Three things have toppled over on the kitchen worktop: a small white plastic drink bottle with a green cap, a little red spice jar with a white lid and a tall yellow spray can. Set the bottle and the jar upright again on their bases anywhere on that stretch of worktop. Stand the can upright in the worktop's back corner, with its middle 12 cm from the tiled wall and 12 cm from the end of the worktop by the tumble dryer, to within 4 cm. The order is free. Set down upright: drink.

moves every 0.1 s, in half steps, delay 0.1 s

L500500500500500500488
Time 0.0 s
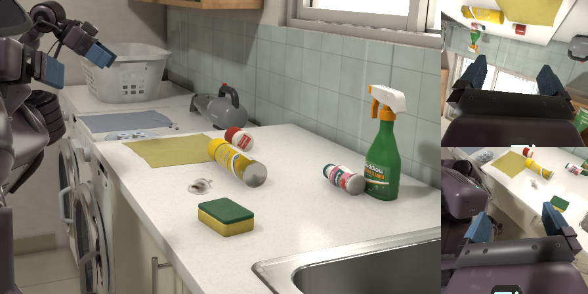C516 R427538464533540585594486470093e434588379 L433548601581559496495513599094e324570610

L517496493500504500500
L546490482502512501500
L574484471504520502500
L590480464504526500500
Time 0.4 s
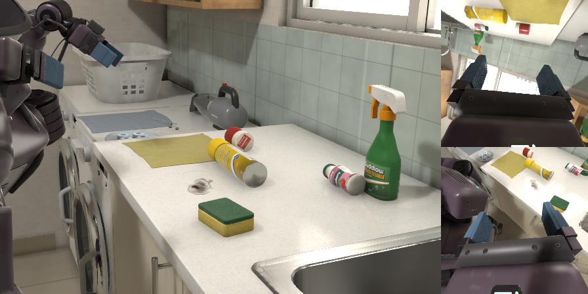C516 R427538465533540585594486470093e434588379 L441546597580559491503512599083e330562616

L599478460503528499500
L602478457503528499500
L605478456504528500500e619428561
L604478458504528500500
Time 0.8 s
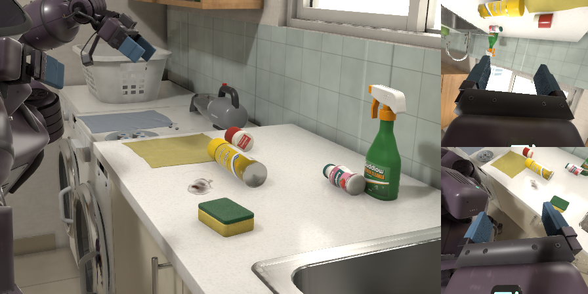C516 R427538464533540585594485470093e434588379 L462542589576560477523509597082e352545630

L606482459504530500500e635452549
L606488459503530499500e654486555
L605494456503530499500e673524558
L606502459504528500500e684546546
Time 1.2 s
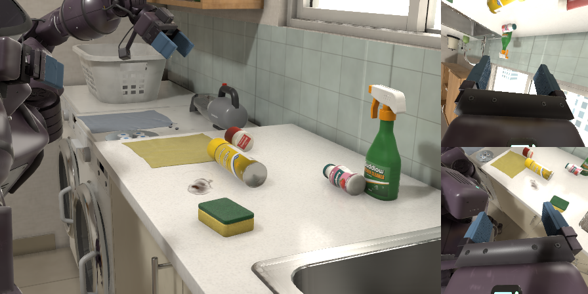C516 R427538465533540585594485470093e434588379 L484539580569561462543507590082e383541641

L604510458504528500500e678554527
L602514457504528500500e664550508
L601522459505528498500e634528492
L601532459504528500500e607508482
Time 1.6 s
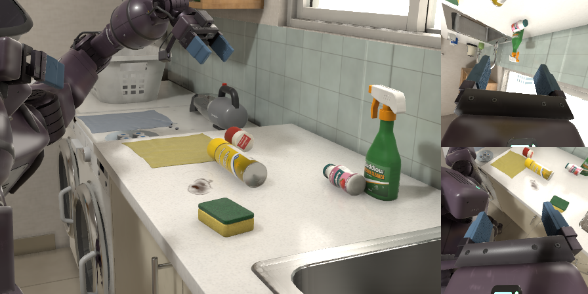C516 R427538465533540585594485470093e434588379 L505542571560563451560504580082e417550643

L597542459503526499500e592500476
L595548462503526499500e585500473
L590556467503524499500e580500470
L588564467502524501500
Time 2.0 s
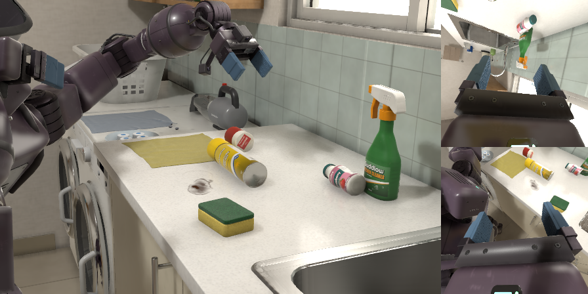C516 R427538465533540585594486470093e434588379 L525552563550565442574502567082e436550638

L583568467503522499500
L581574471503522499500
L579578472503522499500
L575580474503520499500
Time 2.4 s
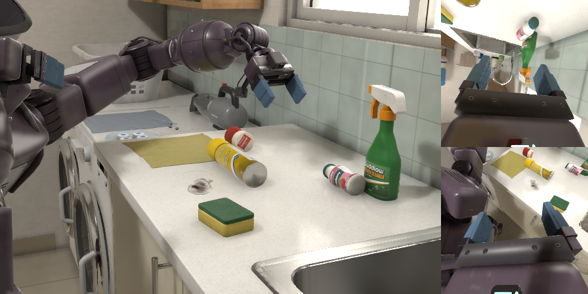C516 R427538464533540585594486470093e434589379 L542566556539566436585501553082e451552630

L570578474503518499500
L567574477502518501500
L559564479502516501500
L547552484503512499500
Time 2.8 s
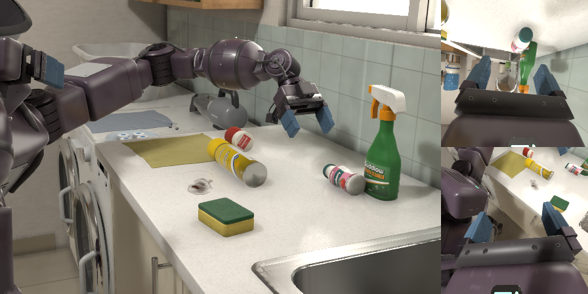C516 R427538465533540585594486470093e434589379 L556581551530568433591501541082e464553620

L528534490
L513514498500502500500
hold
hold
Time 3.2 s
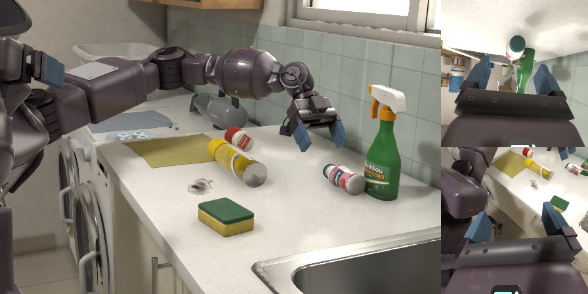C516 R427538465533540585594485470093e434588379 L560586549528568432592500538082e467554616

L500502496
L512516477500498500500
L522532455
L528546443500498500500
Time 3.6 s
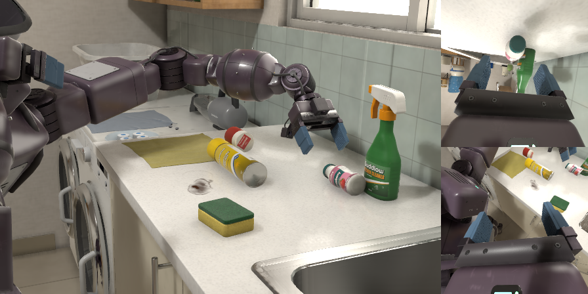C516 R427538465533540585594485470093e434589379 L562589545528568433592500539082e470555613

L525550445
L519542456e528502465
L515532467
L509516482
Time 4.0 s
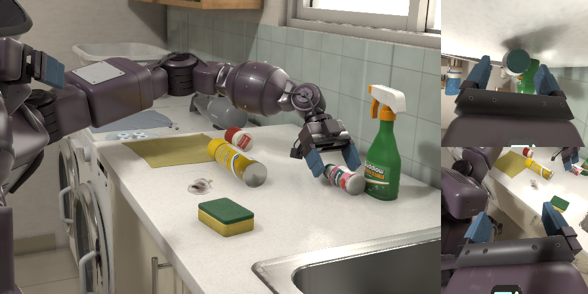C516 R427538464533540585594486470093e434588379 L566598535529568433592500539082e476556606

hold
L499500502
hold
hold
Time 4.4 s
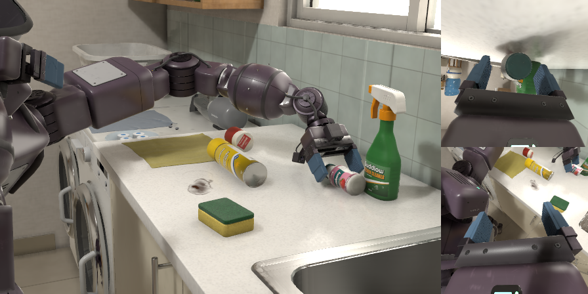C516 R427538464533540585594485470093e434588379 L567598534529568433592500539082e477556605

L500500500
L500498500500498500460
L500498500500498500460
L500500500500500500460
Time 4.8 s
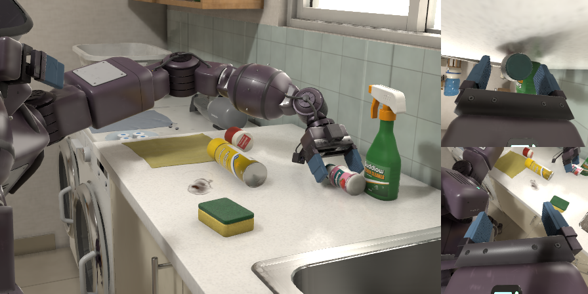C516 R427538465533540585594485470093e434588379 L567598534529568433592500540082e476556605

hold
hold
L500500500500500500460
L500500500500500500460
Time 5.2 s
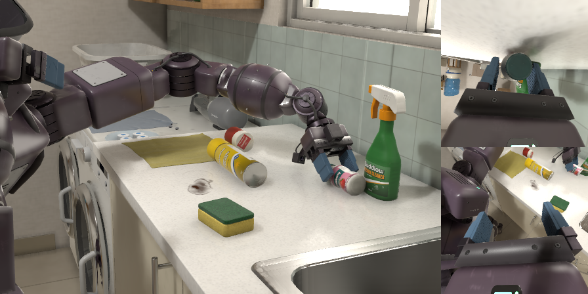C516 R427538465533540585594485470093e434588379 L567598534529568433592500540045e476556605

L500500500500500500490
L500500500500500500490
L500500500500500500490
L502488510504502500500
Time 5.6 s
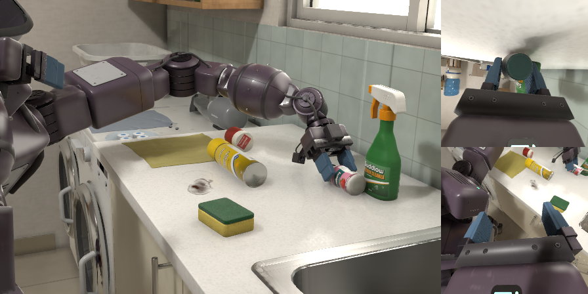C516 R427538465533540585594486470093e434588379 L567598534529568433592500540045e476556605

L504464527513506498500
L504448543521512495500
L503452549528516494500
L503466549532518495500
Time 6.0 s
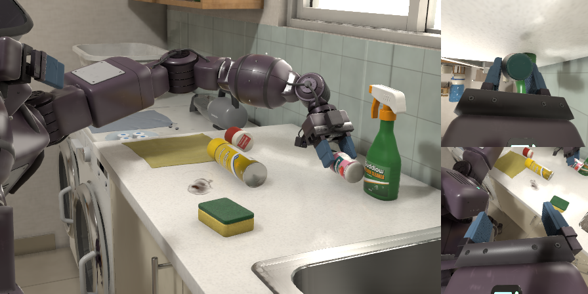C516 R427537465533540585594485470093e434588379 L567590542526576440594493533045e476553605

L505474546535520494500
L503474545535520494500
L502476542535520494500
L503480540535520494500
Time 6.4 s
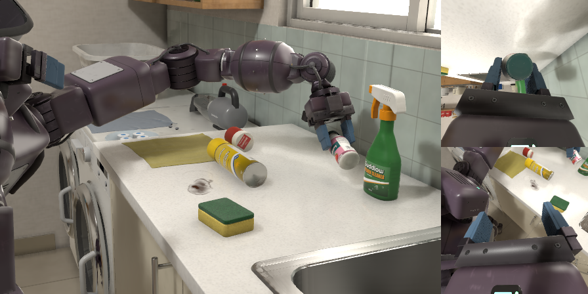C516 R427538465533540585594485470093e434588379 L568585552523587457597482516045e476551603

L505482537536522492500
L504484534536522492500
L504484531535520494500
L503486529535518494500
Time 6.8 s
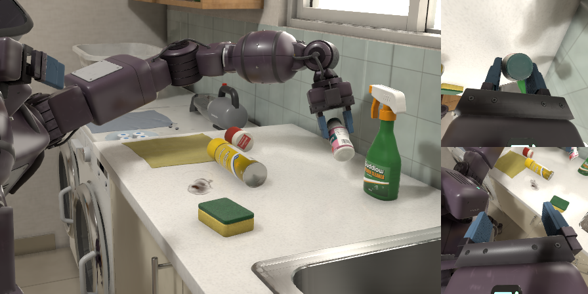C516 R427538465533540585594485470093e434588379 L569581559523595477597476496045e477548600

L502490526535520494500
L503492524536520492500e501498494
L504492522536520492500
L503496520535520494500
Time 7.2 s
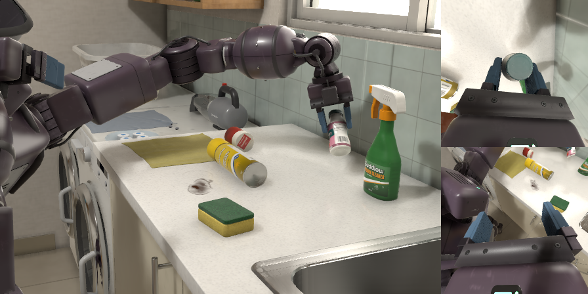C516 R427538465533540585594485470093e434588379 L569579564526597498594474476045e478547598

L501498514535520494500
L502500513535520494500
L503498511535520494500
L503500511535520494500
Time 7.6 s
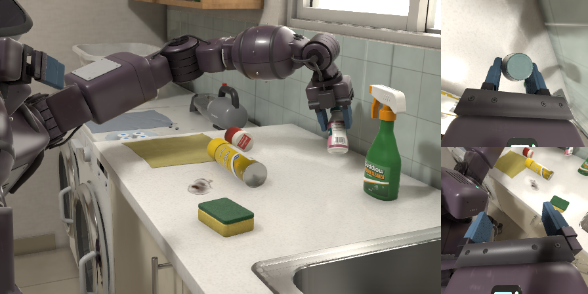C516 R427538465533540585594486470093e434588379 L570579567531593518588479457045e478545597

L502504508536520492500
L502506508536520492500
L501508507535520494500
L502510505532520495500
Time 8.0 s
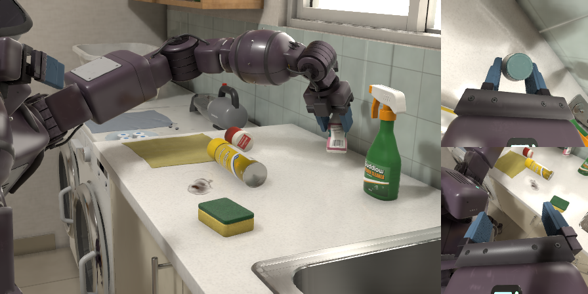C516 R427538465533540585594486470093e434588379 L570580569540584536579488440045e478545597

L503514504532518495500e498506504
L503522504528516494500e503512504
L501536503521512495500
L501534503513508498500
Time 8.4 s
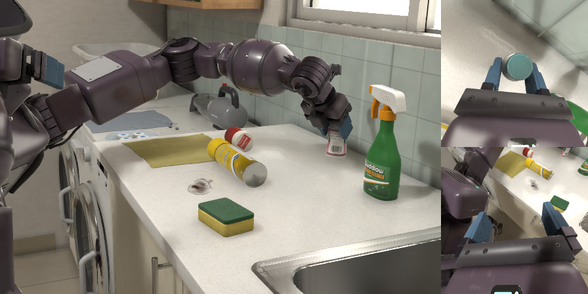C516 R427538464533540585594486470093e434588379 L571584570548575547572498430045e478546598

L500518500
hold
hold
L500500500
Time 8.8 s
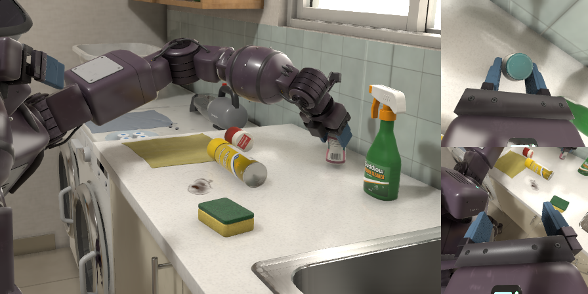C516 R427538465533540585594485470093e434588379 L571587570548573548571499429045e478547598

L500504500
L500508500
L500510500
L500512500
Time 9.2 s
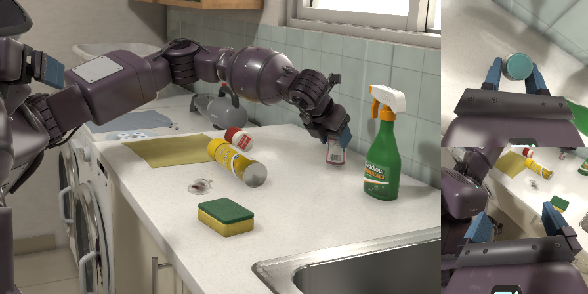C516 R427538465533540585594486470093e434588379 L571588570548573548571499429045e478547598

L500512500
L500512500
L500500500
hold
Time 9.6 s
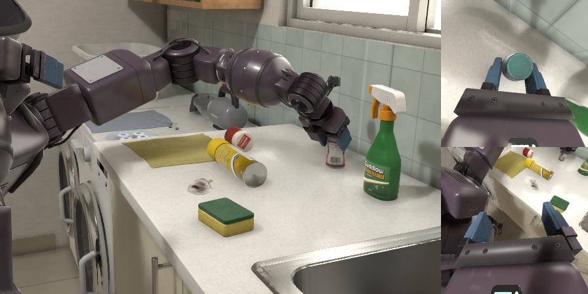C516 R427538465533540585594485470093e434589379 L571589569549573548571499429045e478547598

hold
hold
hold
hold
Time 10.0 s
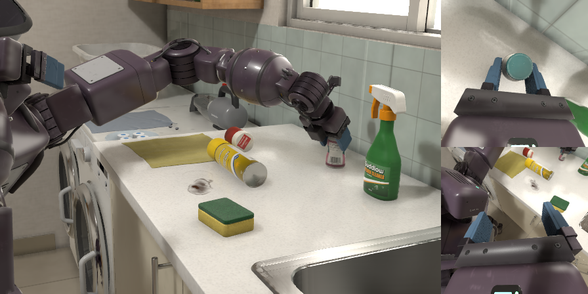C516 R427538465533540585594486470093e434588379 L571589570548573548571499429045e478547598

L499500502500500500540
L499500502500500500540
L500500500500500500540
L500500500500500500540
L500500500500500500527
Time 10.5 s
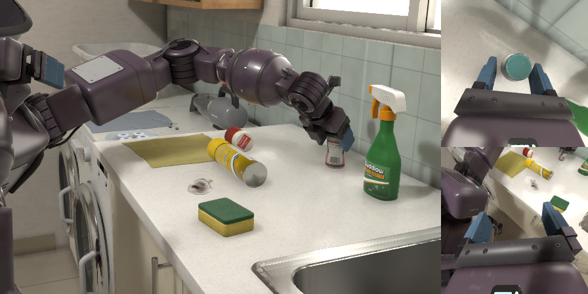C516 R427538464533540585594486470093e434588379 L571589570549573548571499429076e478547598

hold
hold
hold
L496494495
L484472483
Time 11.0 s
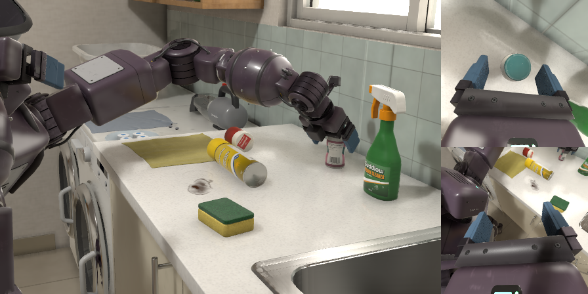C516 R427538465533540585594486470093e434588379 L571589569548573548571499429089e478547598

L470446471500498500500
L454428464500494500500
L446432474502488501500
L446460499502476501500
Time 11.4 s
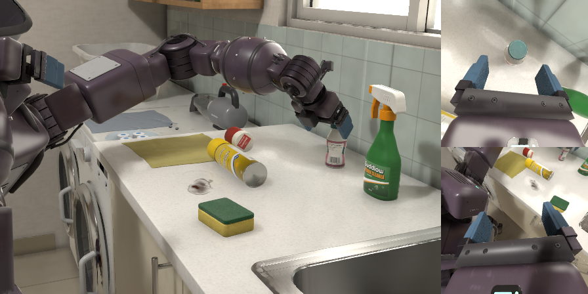C516 R427538465533540585594485470093e434588379 L562576563547573550573499432089e476543599

L448490525500466500500
L452508540500460500500
L455512542499460502500
L453512541499460502500e497512519
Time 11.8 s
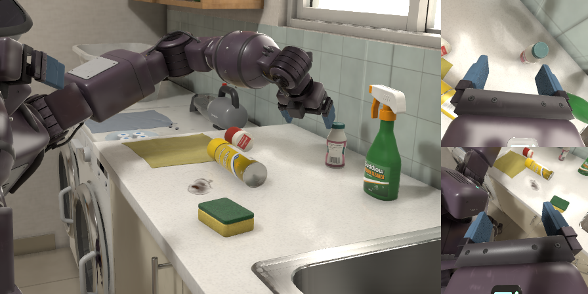C516 R427538464533540585594486470093e434588379 L552575570533573560588499453089e474543602

L453512541499458502500e494514520
L453512541502458501500
L455510537502460501500
L460510533500466500500
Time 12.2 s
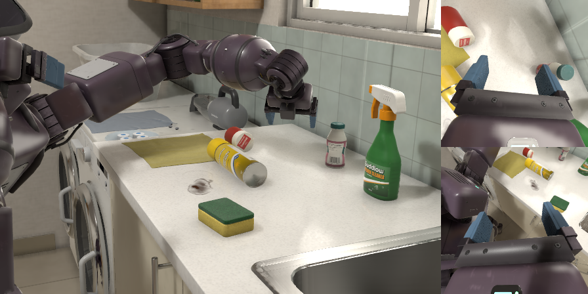C516 R427538464533540585594486470093e434589379 L542578578514573567598499480089e472546606

Re500498500 L466510530499470502500e486492513
L469508529499472502500e484478505
L466506525500470500500e482472504
L463508528500468500500e482472504
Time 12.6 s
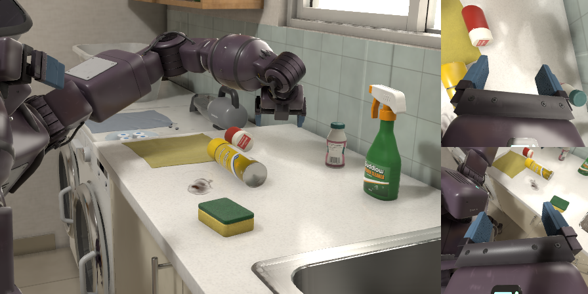C516 R427538464533540585594485470093e434588379 L535579584500574567600499501089e469542609

L460510533499466502500e477472508
L458510536499464502500e476474510
L456510536499462502500e476476510
L458510532502464501500e479480509
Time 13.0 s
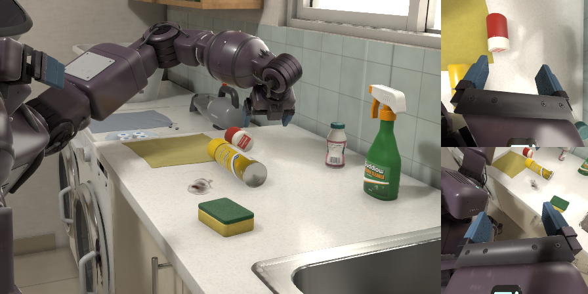C516 R427538465533540585594485470093e434588379 L527581591482574565596500526089e465537611

L465508527502470501500e483484507
L473506522500476500500e486486506
L484504512499486502500e492492502
L494502503499494502500e496494500
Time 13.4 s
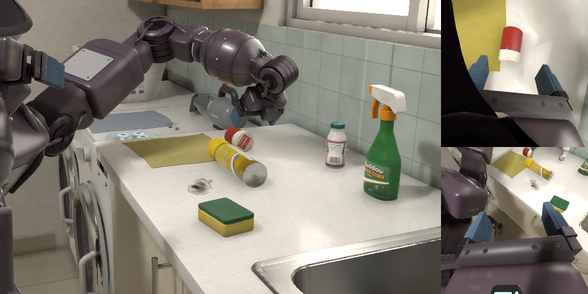C516 R427538465533540585594485470093e434588379 L521583595471574561590500543089e461535612

hold
hold
L487520516501504498500e487498511
L474542532501508498500e472484514
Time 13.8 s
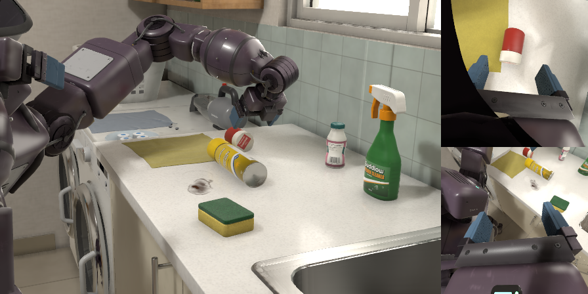C516 R427538464533540585594485470093e434588379 L520584596471574561591500543089e461534613

L470558543498508499500e469468504
L474556545e474456489
L478548541e483468489
L483536532
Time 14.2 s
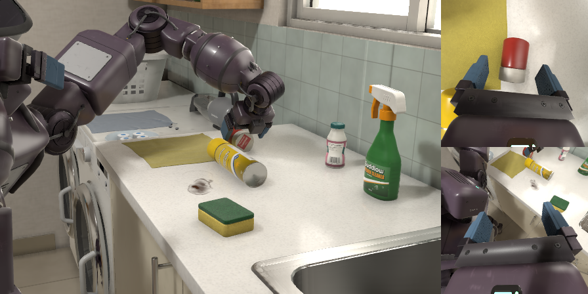C516 R427537464533540585594485470093e434588379 L515595605474574562592500539089e455527612

L492522519
L499508506
hold
hold
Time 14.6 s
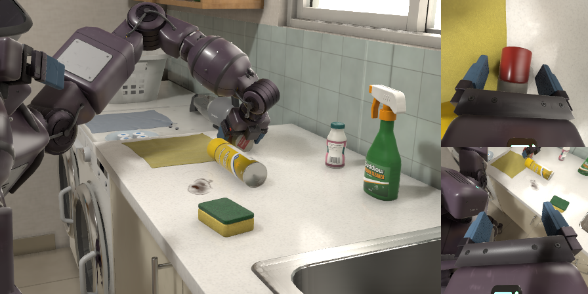C516 R427538465533540585594485470093e434588379 L514598608474575561592500539089e455527612

L500500500500500500460
L501500498500500500460
L500500500500500500460
L500500500
hold
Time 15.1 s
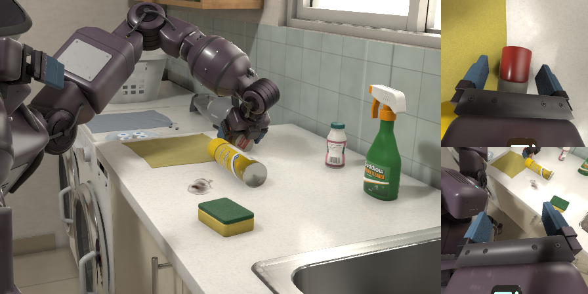C516 R427538465533540585594485470093e434588379 L514598608474574561592500539086e455527613

L500500500500500500460
L500500500500500500460
L500500500500500500460
L500500500500500500490
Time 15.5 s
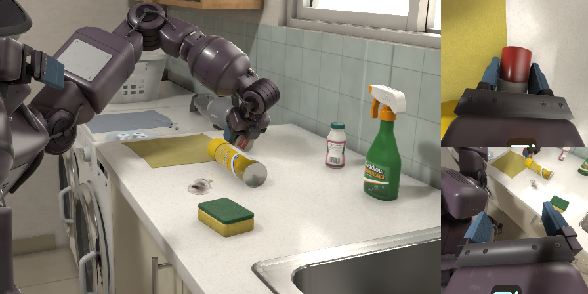C516 R427538465533540585594486470093e434588379 L514598608474574561592500539052e455527612

L500500500500500500490
L500498500500500500490
L504478497494498494500
L506454497489494487500
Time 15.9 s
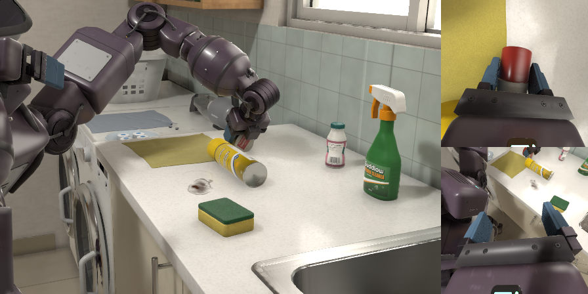C516 R427538465533540585594486470093e434589379 L514598608474575561592500539052e454526612

L513448493481490481500
L516460491477488479500
L524476488475486475500
L527480487473486474500
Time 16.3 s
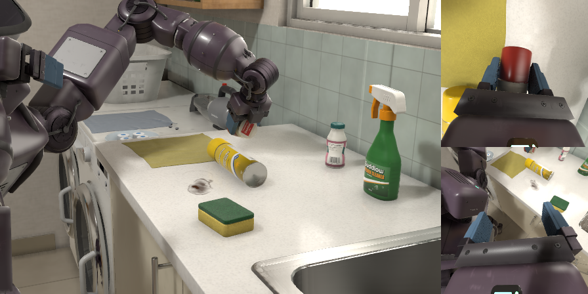C516 R427538465533540585594486470093e434589379 L517589606481585548588493546052e448522613

L526480489474486472500
L526482489474486472500
L529486488473486474500
L530488486473488474500
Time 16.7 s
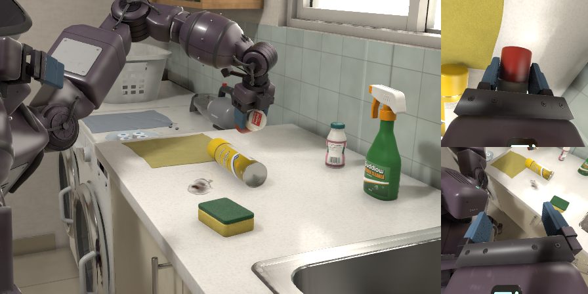C516 R427538465533540585594486470093e434589379 L522586604495595529581487557052e444523616

L529490488473486474500
L529492488474486472500
L531494489474486472500
L529496488473486474500
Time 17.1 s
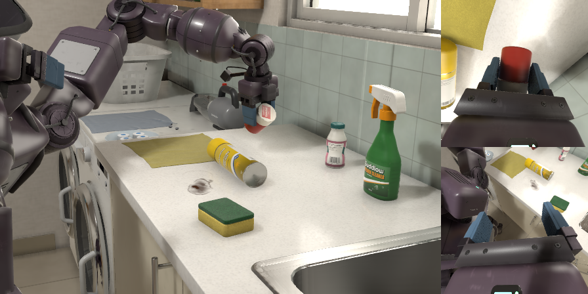C516 R427538465533540585594485470093e434588379 L528584601511599511572484567052e440524619

L529498488473486474500
L529500488474486472500
L531502489474486472500
L531504489473488474500
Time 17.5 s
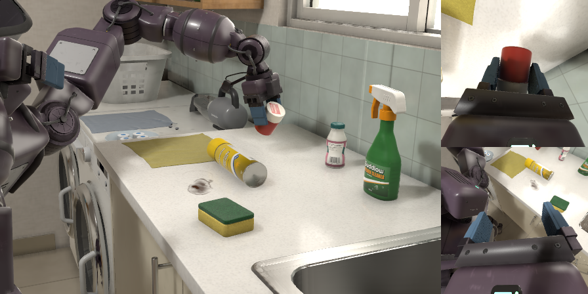C516 R427538465533540585594486470093e434588379 L534584599530595494562485577052e438525622

L529506488473488474500
L528508490473486474500
L528508490474486472500
L530510491474486472500
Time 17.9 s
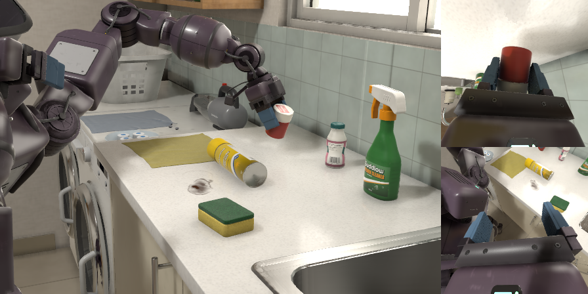C516 R427538464533540585594486470093e434588379 L541585597548586480552490585052e436528624

L527514492475486475500
L524518493476488478500
L517528493481490481500
L511538497487494486500
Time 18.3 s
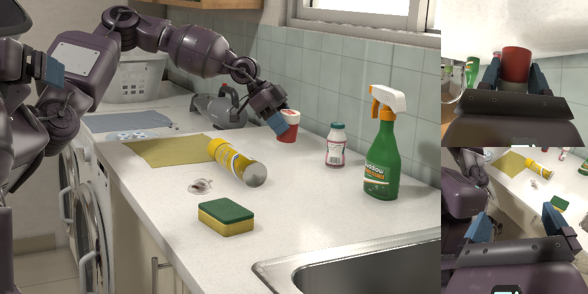C516 R427538465533540585594486470093e434588379 L546589595564571471544498590052e436531626

L505528498492496494500
hold
hold
hold
